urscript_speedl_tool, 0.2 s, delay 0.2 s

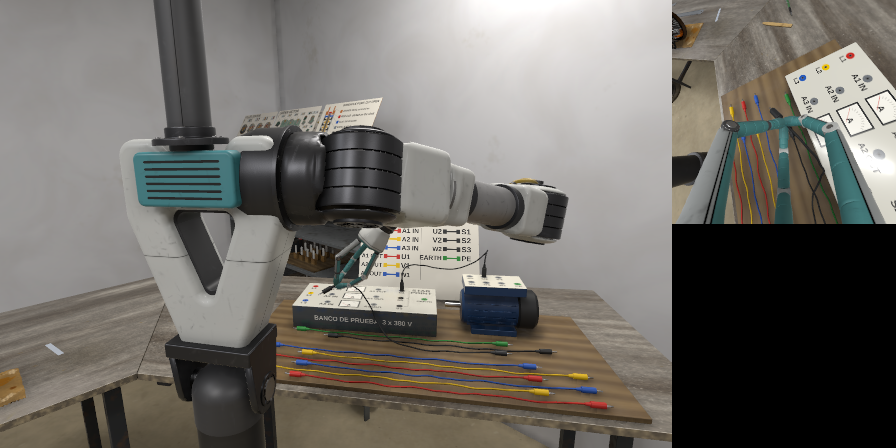R -7 392 1050, -61 79 11, 74 51 43, 0, tips 0 -3 197, 4 2 201, -5 2 200. Base. Camera 1461, -1 21 98, 100 3 0

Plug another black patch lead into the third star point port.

speedl(in_tool([-0.019, 0.048, -0.086, -0.24, -0.09, -0.67]), a=5)
rq_move(170)
set_thumb([0.000, 0.000, 0.000])
set_index([0.000, 0.000, 0.000])
set_middle([0.000, 0.000, 0.000])
set_base([0.000, 0.000, 0.00])
